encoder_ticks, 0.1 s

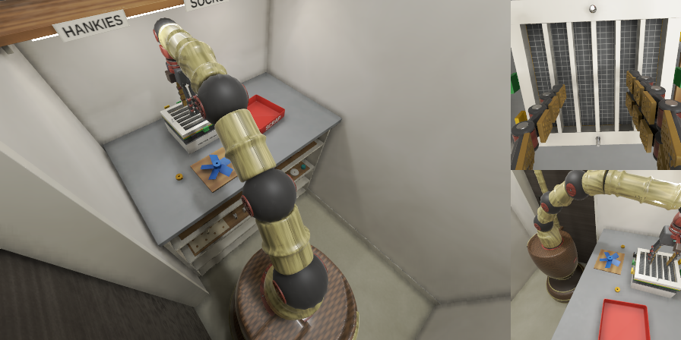R joints 10 43 8 45 0 84 -101, 792 -134 955, 0 0 -100, -100 -1 0, 71. Torso joints 29. Base. Camera 36 142 1512, 45 -39 -80, -65 -76 0
2163,2533,2136,2560,2050,3004,899,71,29,0,0,2048

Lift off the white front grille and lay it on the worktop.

2164,2528,2152,2578,2050,2975,899,71,29,0,0,2048
